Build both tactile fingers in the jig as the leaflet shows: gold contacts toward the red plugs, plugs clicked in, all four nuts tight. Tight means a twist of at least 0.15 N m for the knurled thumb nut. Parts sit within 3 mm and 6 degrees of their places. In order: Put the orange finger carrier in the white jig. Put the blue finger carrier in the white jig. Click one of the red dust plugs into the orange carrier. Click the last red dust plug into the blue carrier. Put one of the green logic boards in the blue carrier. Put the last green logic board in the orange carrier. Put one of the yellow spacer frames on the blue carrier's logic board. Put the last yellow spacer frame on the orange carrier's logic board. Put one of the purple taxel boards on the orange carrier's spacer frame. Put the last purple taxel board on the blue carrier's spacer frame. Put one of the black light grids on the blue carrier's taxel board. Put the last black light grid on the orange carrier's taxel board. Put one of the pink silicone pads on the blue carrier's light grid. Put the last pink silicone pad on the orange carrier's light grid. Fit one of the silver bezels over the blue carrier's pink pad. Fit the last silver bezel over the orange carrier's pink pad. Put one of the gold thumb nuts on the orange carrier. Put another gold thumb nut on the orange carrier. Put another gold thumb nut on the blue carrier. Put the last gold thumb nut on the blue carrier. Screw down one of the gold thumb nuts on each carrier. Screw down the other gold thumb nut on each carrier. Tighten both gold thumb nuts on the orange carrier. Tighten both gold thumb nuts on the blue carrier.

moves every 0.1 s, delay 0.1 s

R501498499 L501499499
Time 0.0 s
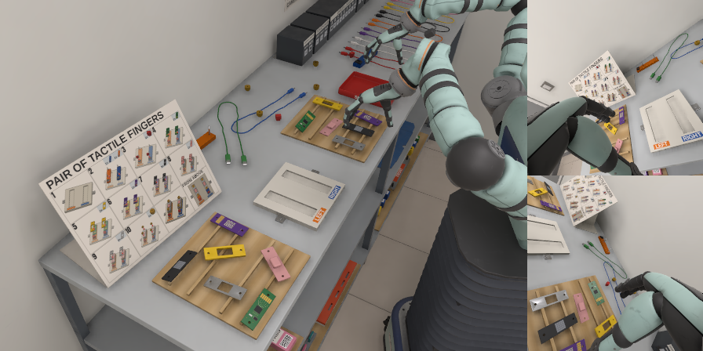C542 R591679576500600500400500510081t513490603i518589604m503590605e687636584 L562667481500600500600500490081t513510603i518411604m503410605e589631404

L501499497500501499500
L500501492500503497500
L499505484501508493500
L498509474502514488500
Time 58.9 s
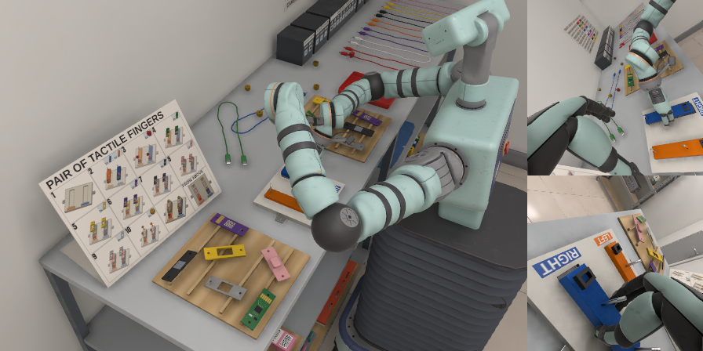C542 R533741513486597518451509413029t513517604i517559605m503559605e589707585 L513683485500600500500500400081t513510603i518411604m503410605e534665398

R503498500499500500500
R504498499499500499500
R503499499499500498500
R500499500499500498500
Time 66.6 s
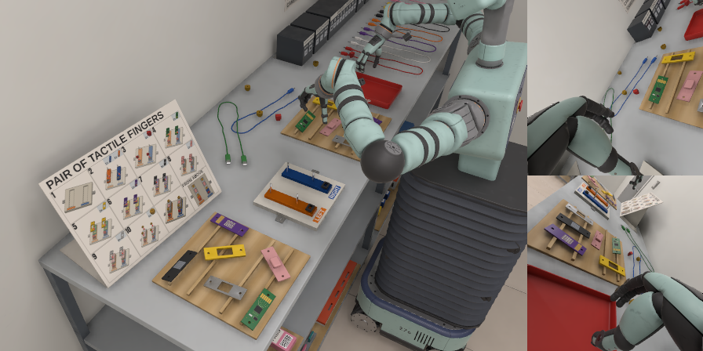C542 R597723643500600500414500449047t512510604i517569605m503569605e687686672 L536698535500600500558500419065t513510603i514411604m504454586e564665444

hold
Lm500502494
Lm500500496
Ri500501500m500499500
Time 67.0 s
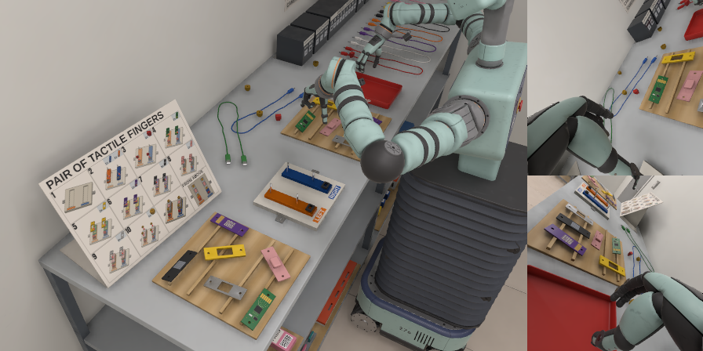C542 R597723643500600500414500449047t512510604i517569605m503569605e687686672 L536698535500600500558500419061t513511603i513411604m505464565e564665444

Rt500495501i499507501m500489496
Rt500488501i497514501m501475483
Rt501483499i496517499m501471467
Rt501485498i497513498m501479464
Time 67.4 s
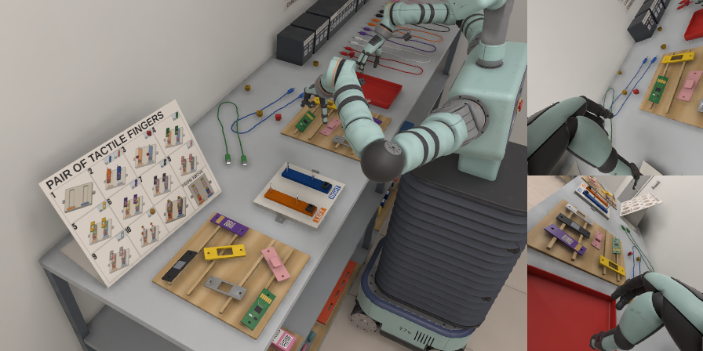C542 R597723643500600500414500449051t512502606i516580606m504551595e687686672 L536698535500600500558500419061t513511603i513411604m505463563e564665444

Rm500491478
Ri499503499
Rm501499495
hold
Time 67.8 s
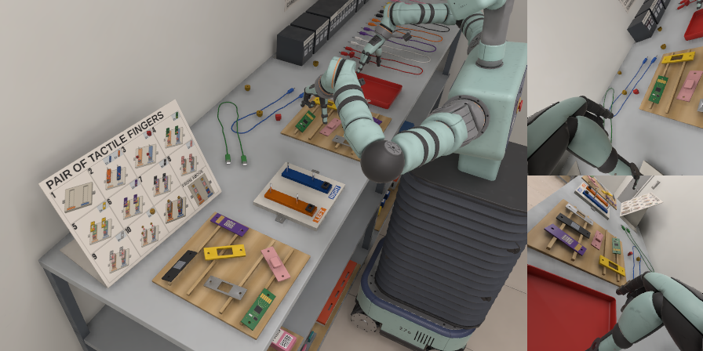C542 R597723643500600500414500449060t513490603i513588604m504537567e687686672 L536698535500600500558500419061t513511603i513411604m505463563e564665444

Ri500499500m501500496 Li500501500
R501500506t500505501i500494501 L499501503500498500500t500494501i500506501
R500502515t500511501i500489501 L497505510500495500500t500489501i500511501
R499504527500499500500t500513501i500486501 L494511519500491500500t500488501i500515501
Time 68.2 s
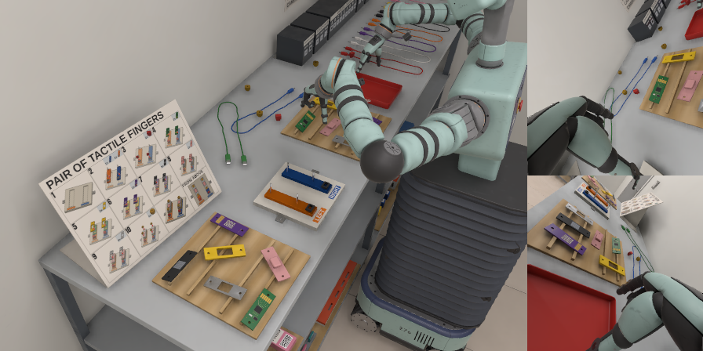C542 R597723645500600500414500449056t513492604i513585605m505537562e687686672 L536699537500600500560500420056t513508604i513415605m505463563e561667446

R498507539500499501500t500512500i500487500 L490517527500486500500t500487500i500514500
R497508546500499501500t499511500i499487500 L488519532501484501500t500488500i500513500
R498508549500498501500t499512500i499488500 L489520534501483502500t500488500i500512500
R498508549t500512500i500493500 L489520534501482502500t500487500i500505500
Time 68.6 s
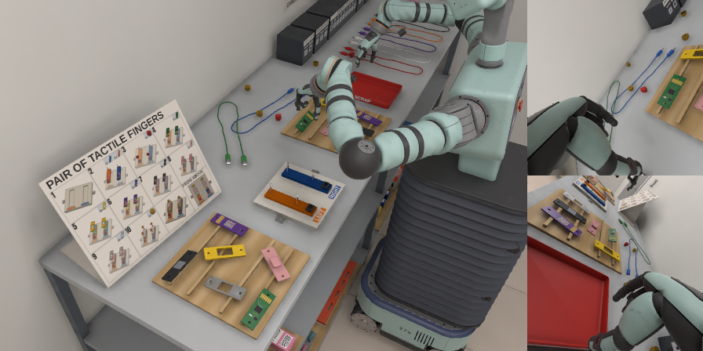C542 R596727663499600499415499447033t513507605i513568605m505537562e686690672 L531707549500600500575500434032t513492604i513432605m505463563e550676462

R498508548500499501500t500509500i500495500 L488520534501482501500t500491500i500505500
R497508548t500499500 L488521533500483501500t500498500i500504500
R497508549501499500500t501504499i501490499m500500499 L488521533500483501500t500498500
R497508548501498500500t500502500i500498500m499500500 L488520533501482502500t500496499i500505499m500500499
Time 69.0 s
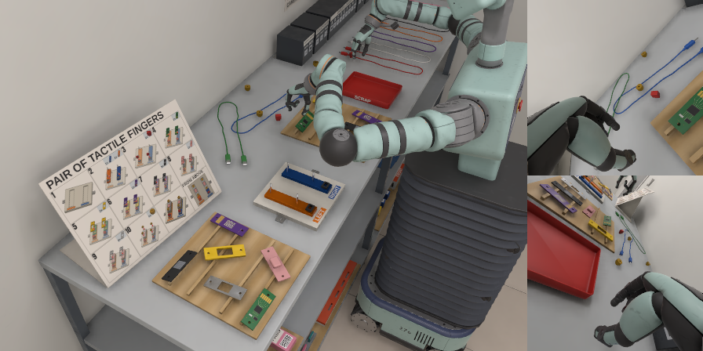C542 R595731685498600498416497445021t512515605i513562605m505536562e678694672 L525716564499600500590501456020t513483605i513439605m505463563e544682481

R497507547t501507499i501495499 L487521533501482502500t501484496i501515496m501500497
R498506539501499501500t500501500i500503500m500500501 L488521533501483501500t500497500i500503500m501500500
R498504528 L488521533501483501500t500503501i499496501m500500501
R499501516 L488520532500483502500
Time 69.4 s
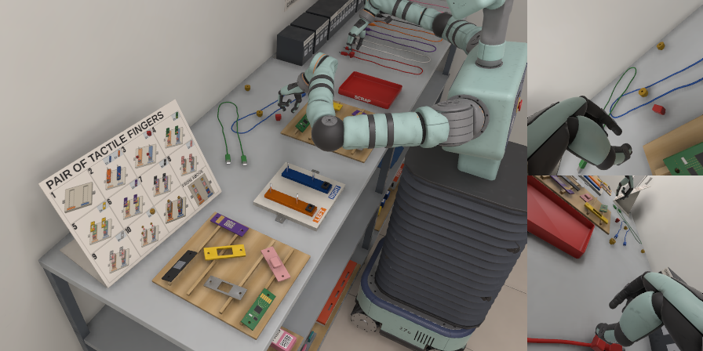C542 R594735704497600497418496443015t513520604i513558605m505536562e663694670 L520726580499600500598501482008t513475603i514447604m506463561e543687502

L488519531500483502500
L490517526501485501500
L494512519501489501500
L497506510501494501500
